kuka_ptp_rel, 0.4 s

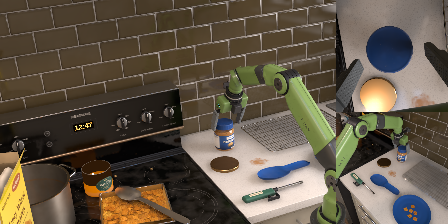R joints -6 44 64 -15 58 -16, 601 64 1023, 38 5 -92, 10 -99 -1, 104. Camera -950 821 1833, 87 -29 -40, -35 -93 -8

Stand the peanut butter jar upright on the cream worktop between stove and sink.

PTP_REL {A1 0.05, A2 -7.53, A3 0.05, A4 -2.90, A5 9.06, A6 -2.85}
